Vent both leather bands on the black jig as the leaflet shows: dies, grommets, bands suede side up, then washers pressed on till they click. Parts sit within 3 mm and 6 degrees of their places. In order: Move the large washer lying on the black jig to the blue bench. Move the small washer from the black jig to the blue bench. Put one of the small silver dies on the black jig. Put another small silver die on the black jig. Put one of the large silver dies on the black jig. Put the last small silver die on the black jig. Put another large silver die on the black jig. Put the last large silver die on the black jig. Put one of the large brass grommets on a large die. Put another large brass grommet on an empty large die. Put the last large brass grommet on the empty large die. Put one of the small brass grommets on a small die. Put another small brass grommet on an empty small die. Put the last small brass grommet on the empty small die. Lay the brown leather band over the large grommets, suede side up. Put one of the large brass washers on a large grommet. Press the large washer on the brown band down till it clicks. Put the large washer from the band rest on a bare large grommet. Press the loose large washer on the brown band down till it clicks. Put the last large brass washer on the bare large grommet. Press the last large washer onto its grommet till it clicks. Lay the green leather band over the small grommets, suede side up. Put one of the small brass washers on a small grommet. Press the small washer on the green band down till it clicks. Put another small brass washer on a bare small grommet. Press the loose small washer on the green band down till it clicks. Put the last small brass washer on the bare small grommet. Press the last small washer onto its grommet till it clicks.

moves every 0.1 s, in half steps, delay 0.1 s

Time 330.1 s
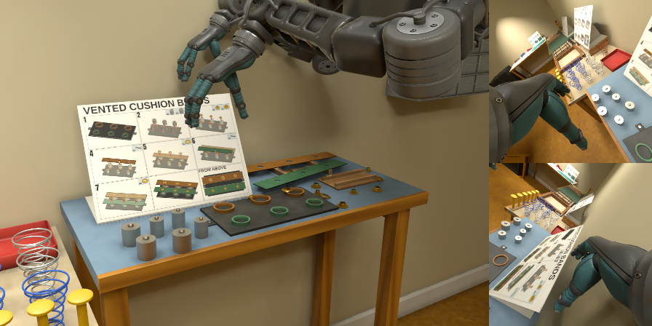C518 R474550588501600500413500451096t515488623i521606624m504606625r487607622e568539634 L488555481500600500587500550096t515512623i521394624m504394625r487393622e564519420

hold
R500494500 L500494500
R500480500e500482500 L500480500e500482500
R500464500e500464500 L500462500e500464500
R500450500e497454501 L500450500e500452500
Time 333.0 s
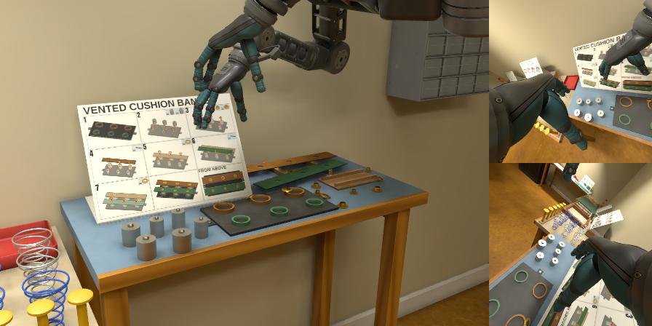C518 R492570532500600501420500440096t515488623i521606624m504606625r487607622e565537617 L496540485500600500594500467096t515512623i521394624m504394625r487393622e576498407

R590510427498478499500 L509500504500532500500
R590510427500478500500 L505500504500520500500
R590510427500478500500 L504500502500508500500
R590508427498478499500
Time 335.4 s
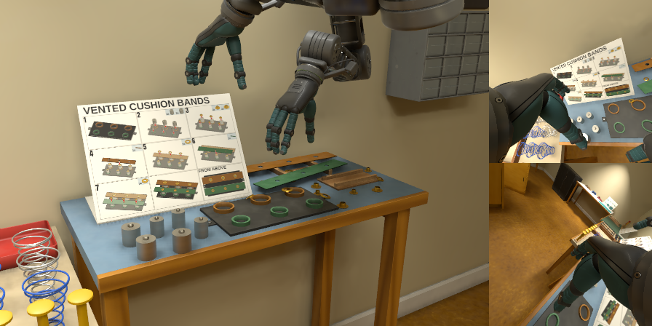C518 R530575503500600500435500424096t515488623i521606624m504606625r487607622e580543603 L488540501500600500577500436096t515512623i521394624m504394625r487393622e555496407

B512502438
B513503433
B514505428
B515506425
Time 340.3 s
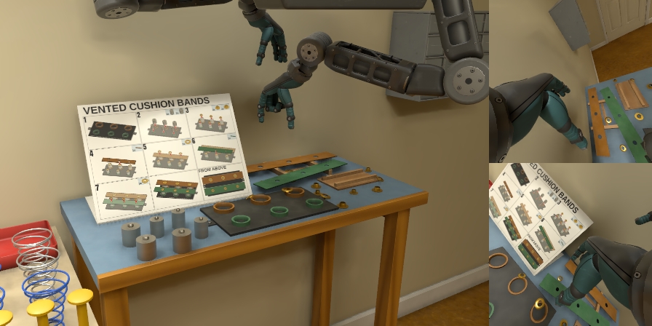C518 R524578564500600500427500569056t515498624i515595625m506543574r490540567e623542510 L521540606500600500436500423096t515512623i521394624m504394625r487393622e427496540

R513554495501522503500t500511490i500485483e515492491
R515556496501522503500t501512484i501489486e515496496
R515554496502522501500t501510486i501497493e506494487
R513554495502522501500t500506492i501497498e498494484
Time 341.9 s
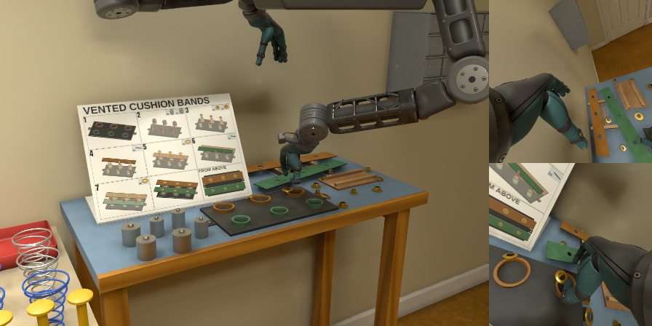C518 R534618560499600504475496597024t516520606i516574608m506543574r490540566e623541508 L521540605500600500436500423096t515512623i521394624m504394625r487393622e427496540

R500502500
hold
hold
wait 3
R498512499e501506518
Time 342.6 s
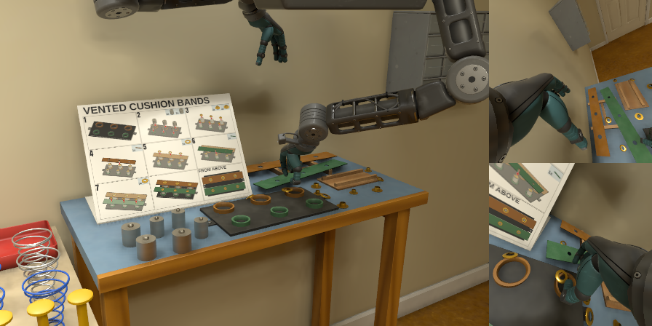C518 R534619560499600504475496597024t516520606i516574608m506543574r490540566e623541508 L521540606500600500436500423096t515512623i521394624m504394625r487393622e427496540

R495526498e500510533
R496532500e496510529
R496528500
R496524498
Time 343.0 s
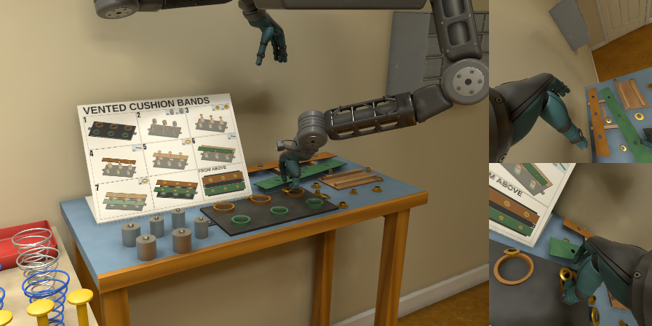C518 R533624560499600504475496597024t516520606i516574608m506543574r490540566e623543512 L521540606500600500436500423096t515512623i521394624m504394625r487393622e427496540

R498518499
R499510502
hold
hold
Rt501504501i500495500
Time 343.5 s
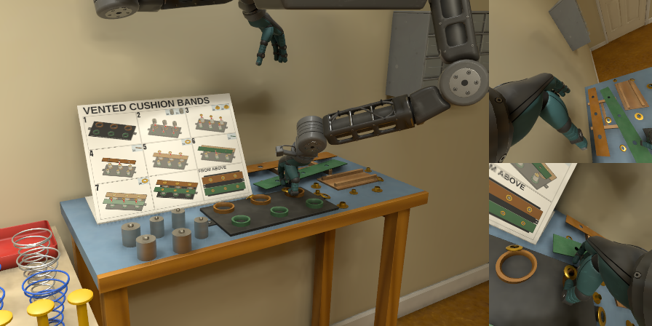C518 R533626560499600503475497597024t516520606i516574608m506543574r490540566e621544513 L521540606500600500436500423096t515512623i521394624m504394625r487393622e427496540

hold
Ri501495500
Rt501503500i501495500
Rt501503500i501495500
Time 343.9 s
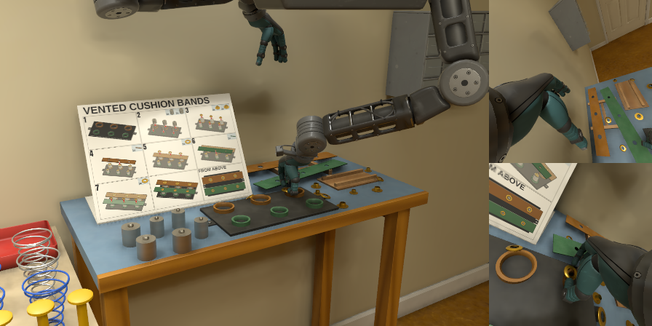C518 R533626560499600503475497597018t516523606i517568608m506543574r490540566e621544513 L521540605500600500436500423096t515512623i521394624m504394625r487393622e427496540

Ri501495500
Ri500497500
Rt500500501i500499499m500500499r500500499
Rm500500498r500500498
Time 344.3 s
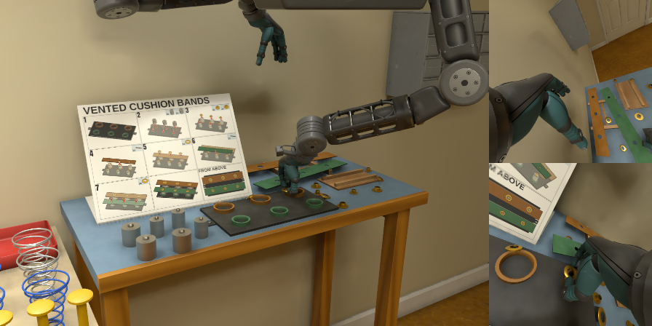C518 R533626560499600503475497597015t517525606i518565609m506543574r490540566e621544513 L521540606500600500436500423096t515512623i521394624m504394625r487393622e427496540

Rm500500497r500500497
Ri500498499
hold
R503500499
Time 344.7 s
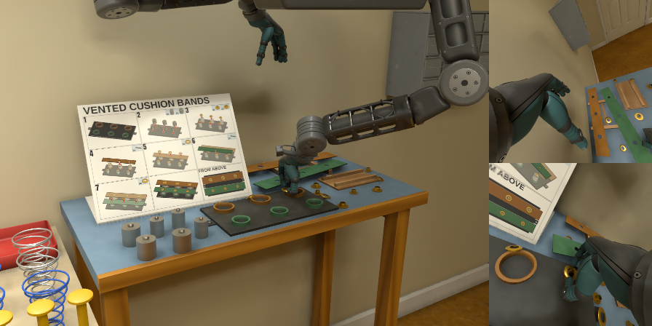C518 R533626560499600503475497597015t517524606i517566608m506543571r490540563e621544513 L521540606500600500436500423096t515512623i521394624m504394625r487393622e427496540

R503486499
R509470500t500501500m500500499
R538466504500502500500t500502499i500498500
R571476508500504500500
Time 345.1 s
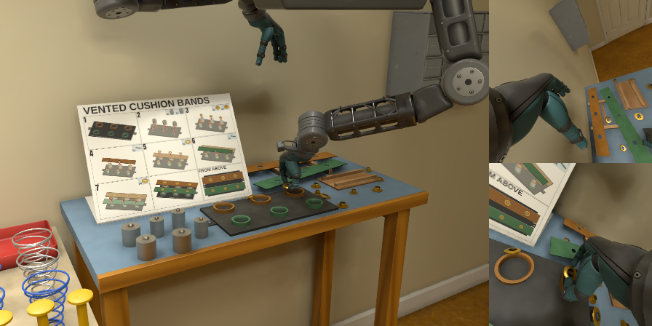C518 R536621560499600503475496597015t517524607i517565608m506543570r490540563e625542512 L521540606500600500436500423096t515512623i521394624m504394625r487393622e427496540

R599492509500506500500r500500499
R609502512e586464508
R613506512500504500500e586458513
R612506513500506500500e580454512
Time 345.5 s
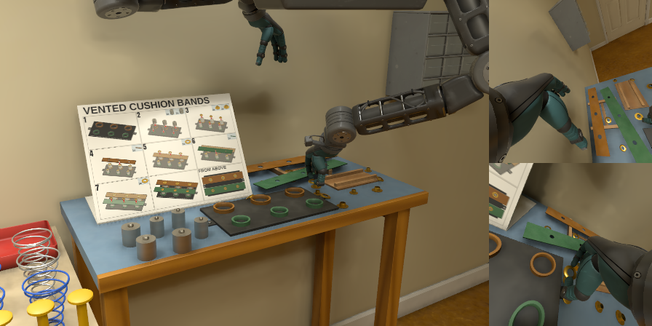C518 R554621563499600504478496597015t517525607i517566608m506543570r490540562e638537512 L521540605500600500436500423096t515512623i521394624m504394625r487393622e427496540

R611508511498506499500
R613510512498506499500
R612508513500504500500
R611508513500504500500
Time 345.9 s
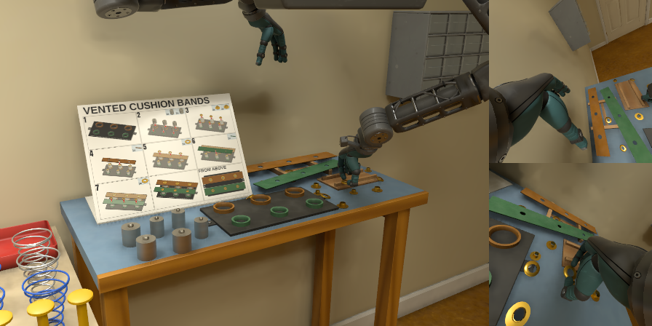C518 R578622566499600503482497598015t517525607i517566608m506543570r490540562e654527514 L521540606500600500436500423096t515512623i521394624m504394625r487393622e427496540

R611508513501506498500e557446519
R613510512501506498500
R611514511500504500500
R605516510500504500500
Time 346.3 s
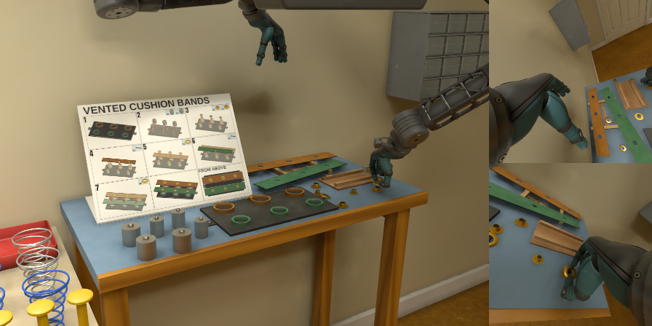C518 R601624568500600504486496599015t517525607i517566608m506543570r490540562e666516518 L521540606500600500436500423096t515512623i521394624m504394625r487393622e427496540

R577520509500504500500
R546524505
R521518503501502498500
hold
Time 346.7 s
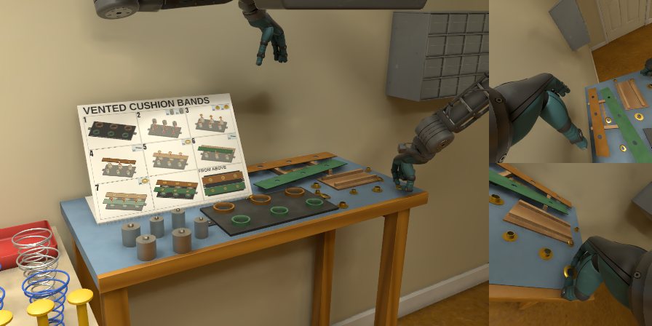C518 R615628570499600504487496599015t517525607i517566608m506543570r490540562e670510519 L521540606500600500436500423096t515512623i521394624m504394625r487393622e427496540

hold
R500500500
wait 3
R500500500499500502500
hold
hold
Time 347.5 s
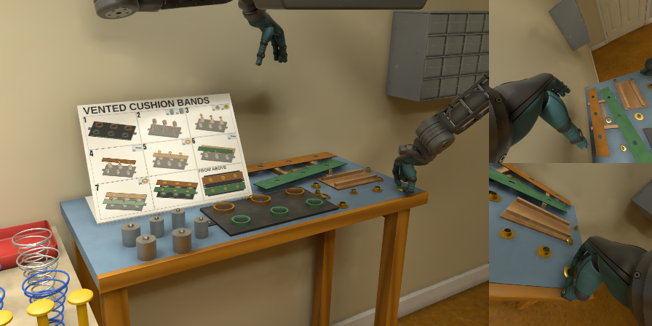C518 R616628570500600504488496599015t517525607i517566608m506543570r490540562e670510519 L521540606500600500436500423096t515512623i521394624m504394625r487393622e427496540

hold
hold
R500504500
R500508500
R498510499
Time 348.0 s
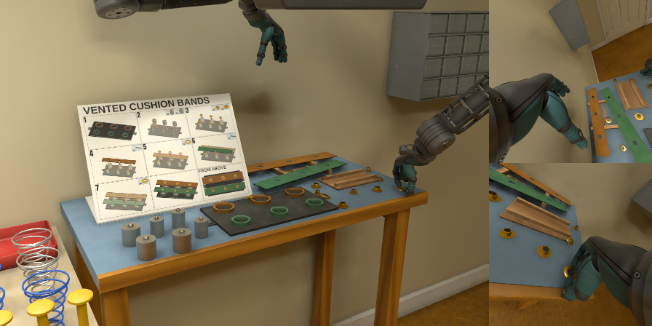C518 R616629570499600504488496599015t517525607i517566608m506543570r490540562e670510519 L521540606500600500436500423096t515512623i521394624m504394625r487393622e427496540

R500510500
R500510500e496508505
R500510500
R500500500
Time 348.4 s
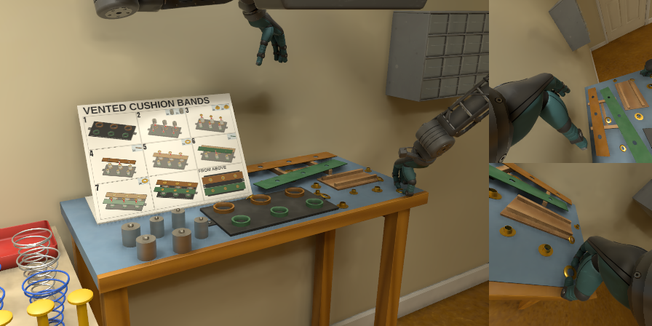C518 R616630570499600504488496599015t517525606i517566608m506543570r490540562e669512519 L521540606500600500436500423096t515512623i521394624m504394625r487393622e427496540

hold
hold
hold
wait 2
Lm500501500
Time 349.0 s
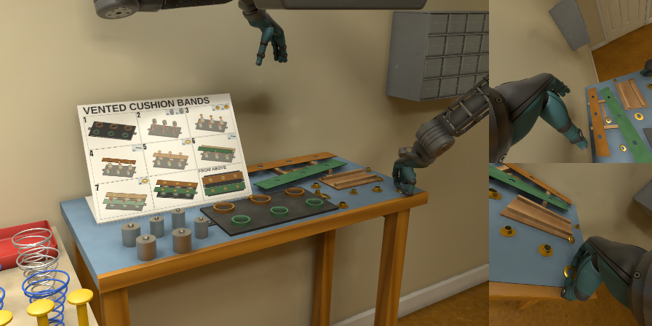C518 R616630570499600504488496599015t517525606i517566608m506543570r490540562e669511519 L521540606500600500436500423096t515512623i521394624m504394625r487393622e427496540

Li498500500m500512501r500507501
Li496500500m500543488r500533498
Li495500500m501557464r502561474
Lm502542455r502553453
Li498500500m502518467r504527451
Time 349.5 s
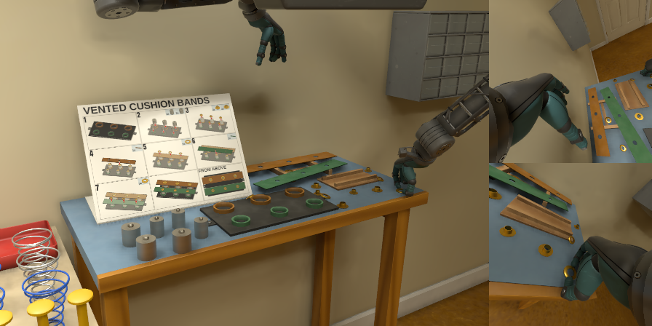C518 R616630570499600504488496599015t517525606i517566608m506543570r490540562e669511519 L521540606500600500436500423076t515512623i517395624m505448601r487446607e427496540

Lr501506475
Lm500502493
Lr500500496
Ri500498499 Lm500500497
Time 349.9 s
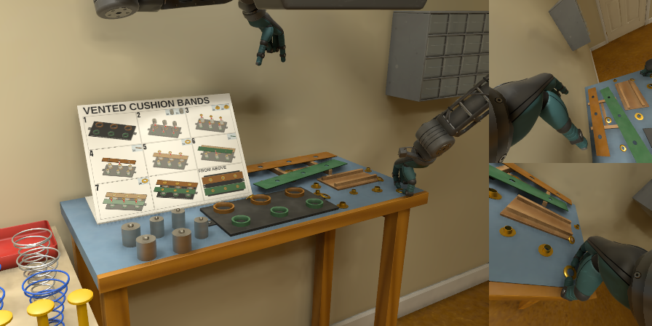C518 R616630570499600504488496599015t517525606i517566608m506543570r490540562e669511519 L521540606500600500436500423072t515512623i515394624m506457576r490460570e427496540

Rt499500500i500499500
Rt500498500i500502500 Lr500500499
Rt499495500i499504500
Ri500505500
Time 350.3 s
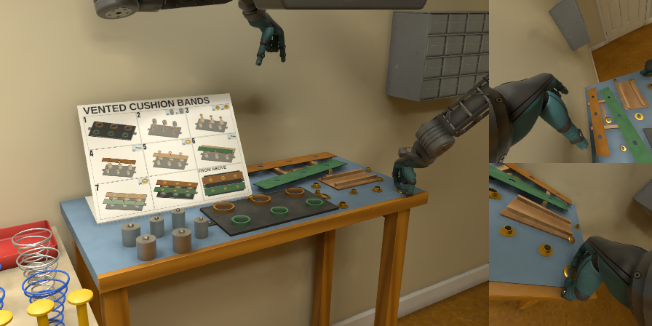C518 R616630570499600504488496599015t517525606i517566608m506543570r490540562e669511519 L521540606500600500436500423072t515512623i515394624m506457574r490460567e427496540

Rt500497500i500503500
Ri500502500
Rt500499500
R500492500 L499508493t500490502i500510502
R500476500 L494524480498496499500t500488502i500511502
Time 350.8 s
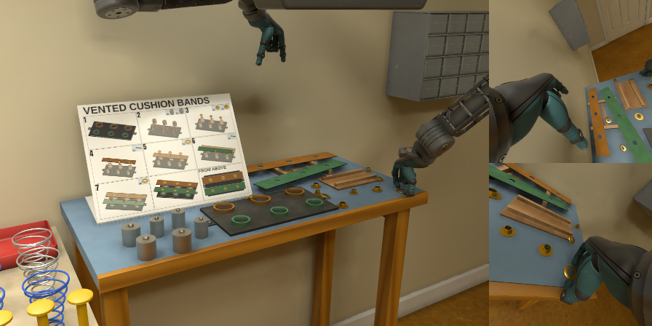C518 R616630570499600504488496599022t516520606i517571608m506543570r490540562e669511519 L521540606500600500436500423072t515512623i515394624m506457574r490460566e427496540

R495458511t500502501i499501500m500500501r500500501 L487546466499492497500t500487501i500513500
R485444528498500499500t500502500m500500503r500500503 L484560453500490496500t500491497i500511493
R474438552i500501500m500500503 L482570448498488495500t500491492i500511488
R462444569498500499500m500500503r500500502 L482572443497488497500t500489485i501511484
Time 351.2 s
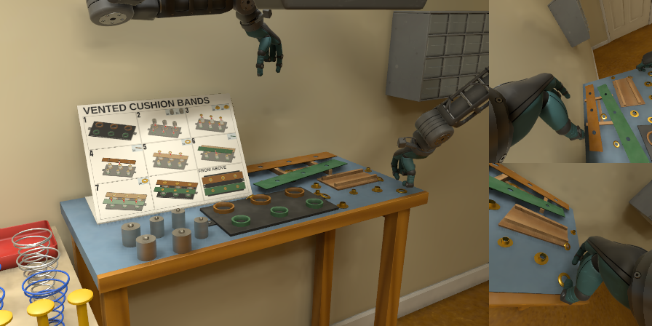C518 R614621574500600503488497599021t516521607i517572608m506543572r490540564e674506525 L518550598502600500440501420045t515495623i515414621m506457574r490460566e424503531

R458454580498500499500i500500499r500500501 L482574443497488497500t501490485i501510489
R453460584 L480574443497488497500t501489490i501510495
R454464587498500499500r500500501e491520555 L480574443498490495500t499498498i499499500
R454464587e486522555 L479572444498490495500t500491497i501506497m500500498r500500498
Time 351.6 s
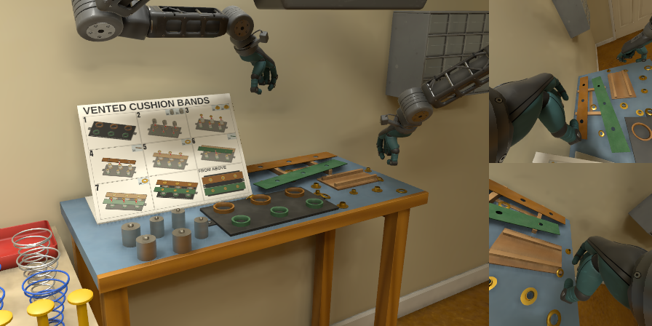C518 R606612588500600502488498599021t516522606i517572607m506543574r490540565e673507532 L515564587505600498447501415027t516483608i516426608m506457574r490460566e422508521

R454464587498500499500e481524551 L481572445499488497500t501496499i501503499m500499500r500500499
R454466582e479526547 L482574443499488497500t501498499m500500501
R460470574 L482574443497488497500t500501499i500502500m500500501
R470476557 L479574444497488497500t500493498i501509497m500500498r500500498
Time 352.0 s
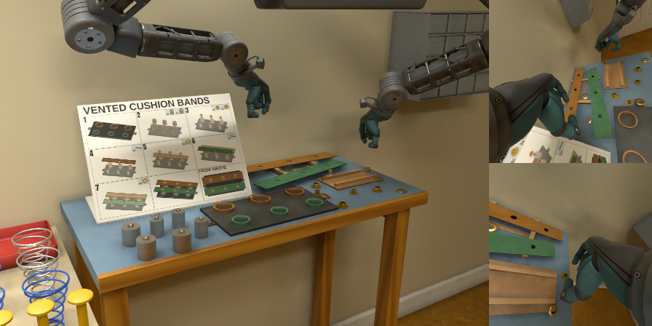C518 R596605606500600500488500599021t516522606i517572607m506543574r490540566e670512543 L511579575508600498454501411019t517477607i517430607m506456574r490460565e420512508

R483486534 L480574443498488495500t500499500i500502500m500500499r500500501e500512447
R493494515 L482574443498488495500i499496502m500500501
R497498503500500500500 L481574445497488497500i499494502
L483574446497488497500m500500501
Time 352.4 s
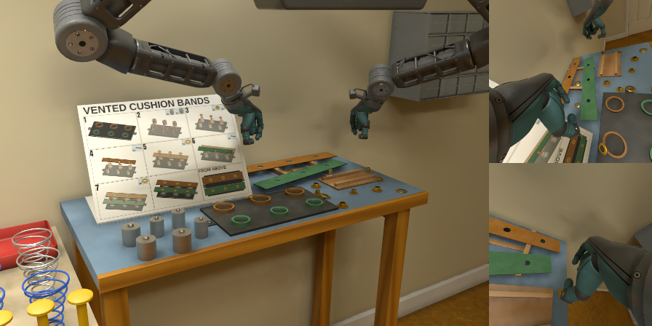C518 R591601614500600500488500599021t516522606i517572607m506543574r490540566e667515547 L507596562511599497462501407018t517476606i517431608m506456574r490460566e421516494

L482576448499488497500
L484580453499488497500
L488576464500490496500
L492562479499492497500
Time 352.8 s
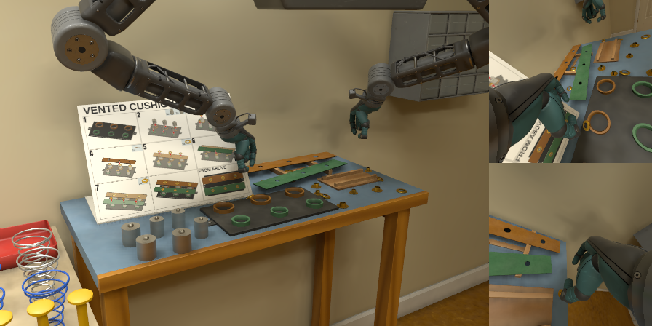C518 R591601614500600500488500599021t516522606i517572607m506543574r490540566e667515547 L504611553514599496469501405019t517477606i517429608m506456574r490460566e423519487

L495540491499494497500
L498520499
hold
hold
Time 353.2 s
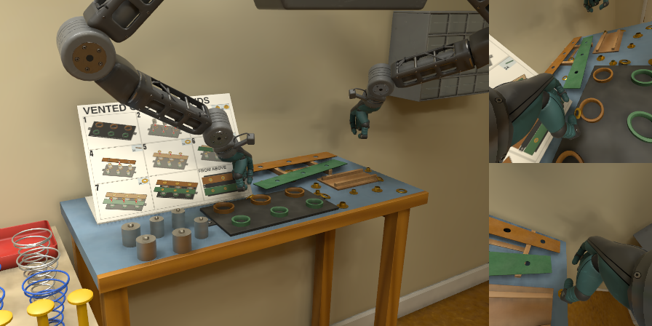C518 R591601614500600500488500599021t516522606i517572607m506543574r490540566e667515547 L503620550516599496473501404019t517477606i517429608m506456574r490460566e427523483

hold
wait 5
L504512500502508501500
L507524499503518499500
L509530500503520499500
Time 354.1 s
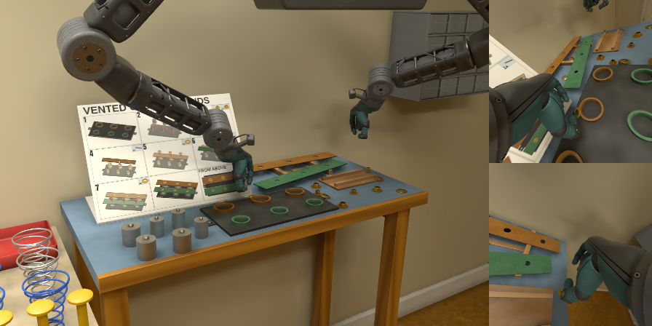C518 R591601614500600500488500599021t516522606i517572607m506543574r490540566e667515547 L503622550515599496470501405019t517477606i517429608m506456574r490460566e427524485

L506526501503514499500
L505522498501508498500e507506514
L503518497
L500510500
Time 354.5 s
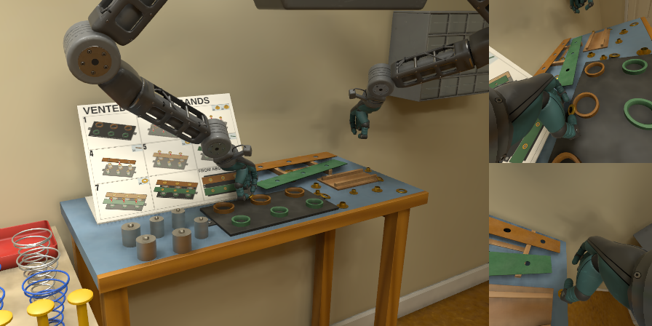C518 R591601614500600500488500599021t516522606i517572607m506543574r490540566e667515547 L505626549516599496461503408019t517477606i517429608m506456574r490460566e429525487

hold
hold
L499500502t501495500i501505500
hold
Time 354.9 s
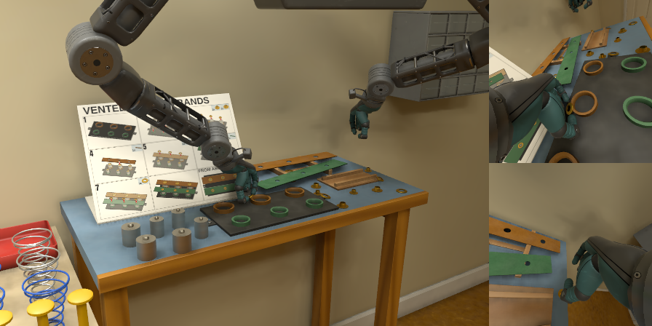C518 R591601614500600500488500599021t516522606i517572607m506543574r490540566e667515547 L505628549516599496461503408019t517477606i517430608m506456574r490460566e429525487

Li501505500
Lt500498500i500505500
Li500505500
Li499500500
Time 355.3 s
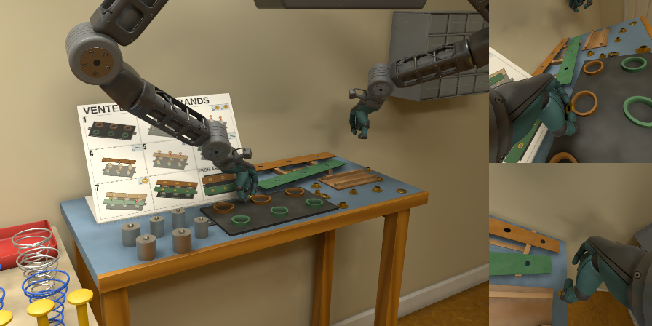C518 R591601614500600500488500599021t516522606i517572607m506543574r490540566e667515547 L505628549516599496461503408011t517472607i518436608m506456574r490460566e429525487

Lt500501499i500501499m500500499r500500499
Lm500500498r500500498
Lt500499499i500503499m500500497r500500497
Lt500498500
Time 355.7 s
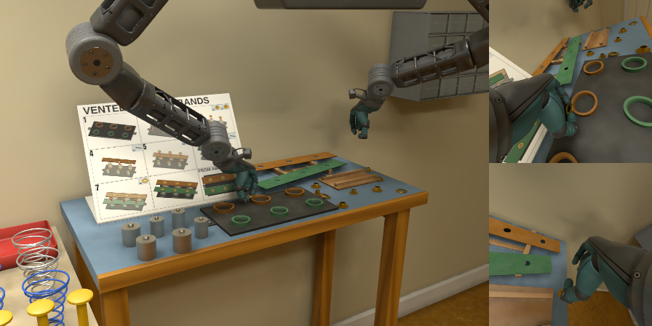C518 R591601614500600500488500599021t516522606i517572607m506543574r490540566e667515547 L505628549516599496461503408011t517473606i518437608m506456573r490460565e429525487

Lm500500498
Lt500499500r500500499
L500498500
L500482500
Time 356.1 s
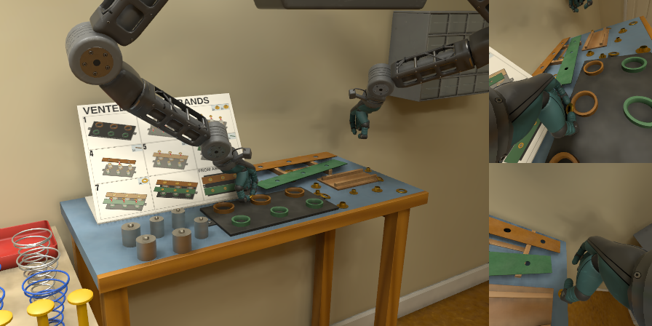C518 R591601614500600500488500599021t516522606i517572607m506543574r490540566e667515547 L505628549516599496461503408010t517472606i518437608m506456571r490460563e429525487

L504464500
R500500500 L524448500501498503500
L551442499502496505500
L583456500502496505500e527528512
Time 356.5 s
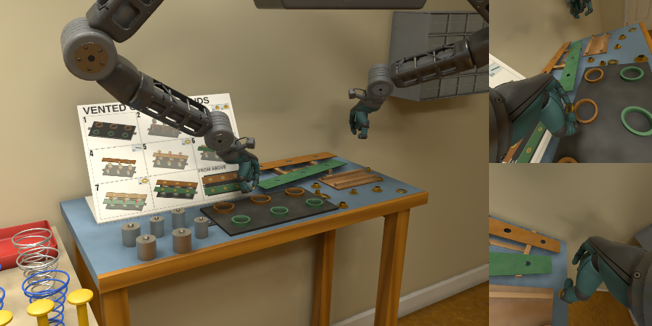C518 R591601614500600500488500599021t516522606i517572607m506543574r490540566e667515547 L508620550515599497462503408010t517472606i518437608m506456570r490460563e427523487

L602474502502496505500e551548519
L613490503502496505500e571560519
L614496501502494505500e583562515
L614500501504494506500e589558516
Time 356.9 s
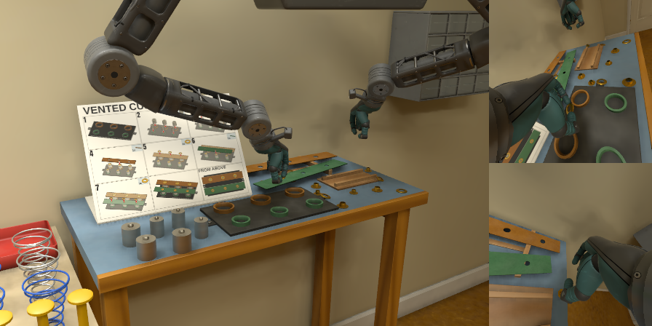C518 R592601614500600500488500599021t516522606i517572607m506543574r490540566e667515547 L529615550511599498465503406010t517472606i518437608m506456570r490460563e436532490

L614498501504496506500
L614498501502496505500
L613500503502496505500
L613502503502494505500e612532515
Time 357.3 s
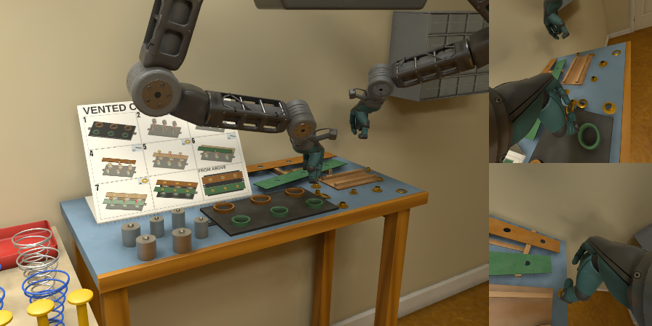C518 R591601614500600500488500599021t516522606i517572607m506543574r490540566e667515547 L552615551507600501468503405010t517472606i518437608m506456570r490460563e456543493

L611508502504494506500e613522518
L602526502504496506500e612514515
L588546500502496505500e604508512
L555552500500496504500
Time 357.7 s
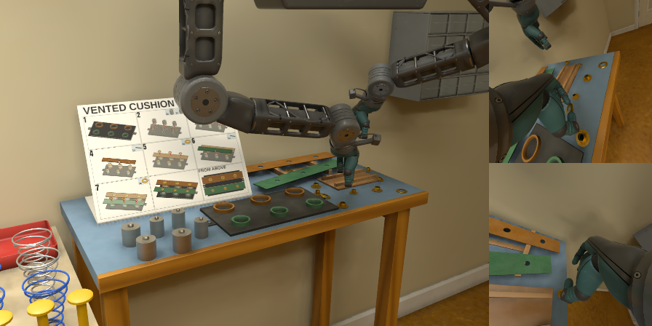C518 R592601614500600500488500599021t516522606i517572607m506543574r490540566e667515547 L574619551503600503471503404010t517472606i518437608m506456570r490460563e479548497

L524544500501498503500
L504528500
L502512501
hold
